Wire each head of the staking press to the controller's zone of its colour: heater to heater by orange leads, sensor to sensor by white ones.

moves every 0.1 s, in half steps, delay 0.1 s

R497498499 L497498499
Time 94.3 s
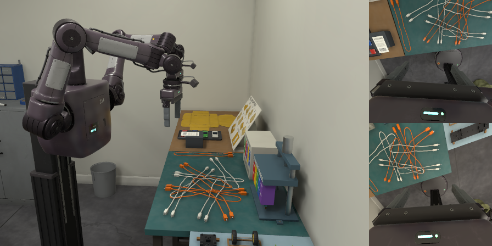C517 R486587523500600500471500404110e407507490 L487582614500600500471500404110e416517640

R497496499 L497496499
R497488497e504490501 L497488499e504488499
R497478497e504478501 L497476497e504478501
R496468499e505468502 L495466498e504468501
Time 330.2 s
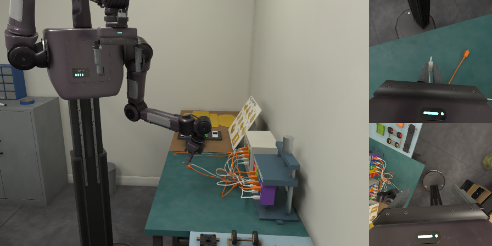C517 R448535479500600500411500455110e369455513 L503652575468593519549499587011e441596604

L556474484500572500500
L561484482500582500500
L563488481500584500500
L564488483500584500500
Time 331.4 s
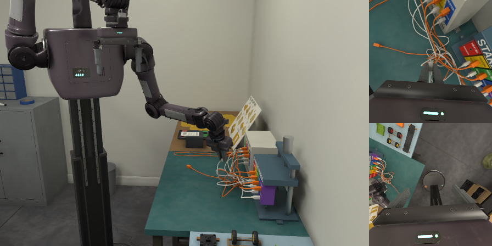C517 R448535479500600500411500455110e368455513 L546643562530592526567500426011e463594609

L563492479500584500500
L559504481500580500500e519498489
L555522482499574498500e534490500
L544540486499560498500
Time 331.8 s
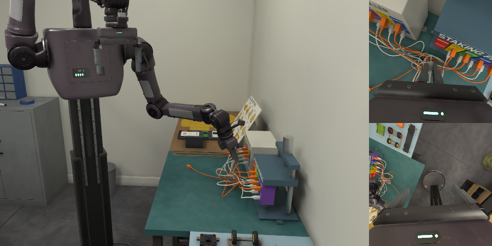C517 R448535479500600500411500455110e368455513 L560645557540592505512500401011e466593607

L527556492499538498500
L514560497500520500500
L506556500
L502540499
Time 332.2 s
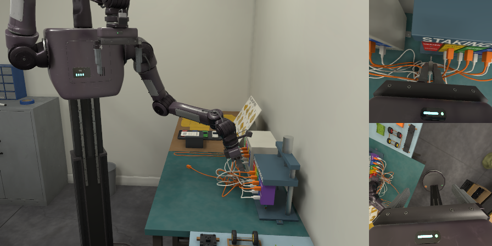C517 R448535479500600500411500455110e368455513 L564657556540592497493500400011e471591609

L501522502499500498500
L501508502
hold
hold
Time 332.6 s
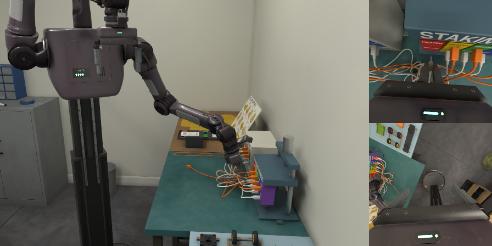C517 R448535479500600500411500455110e368455513 L565661556540592497493500400011e473590609

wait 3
L498498501
L503498501
L508498504
L512498504
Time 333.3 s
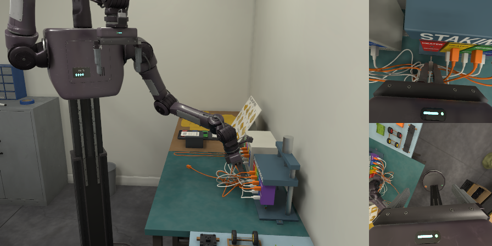C517 R448535479500600500411500455110e368455513 L566661556540592497493500400011e474590609

L511496502
L511496500
L513498500
L515498499
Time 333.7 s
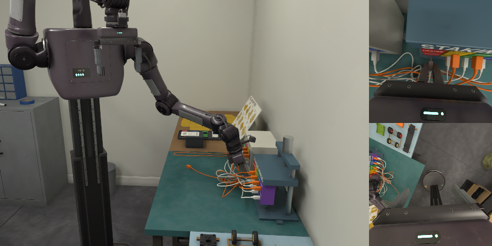C517 R448535479500600500411500455110e368455513 L569661556540592497493500400011e476590608

L516496498
L519498499
L523498500
L525498499499498498500
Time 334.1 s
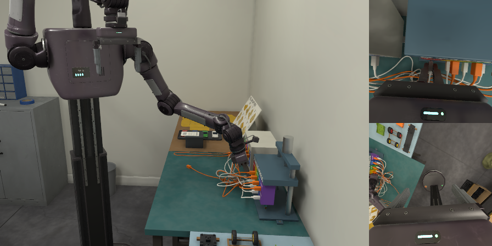C517 R447535479500600500411500455110e368455513 L572661556539592497492500400011e479589605

L527498499
L532498499
L533498498
L532498499
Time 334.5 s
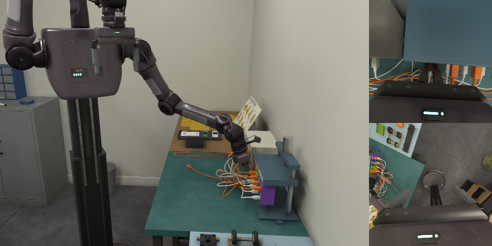C517 R446534479500600500411500455110e369455513 L573661556538592498493501400011e481588603

L523498500
L513498500
L503498501
L496498501
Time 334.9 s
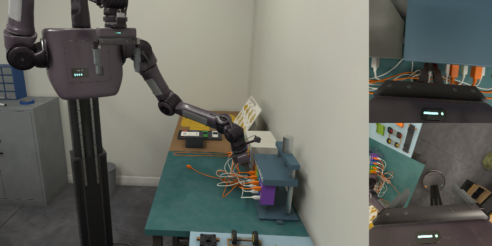C517 R447535479500600500411500455110e369455512 L573661556538592498493500400011e480589604

L494498500
hold
hold
hold
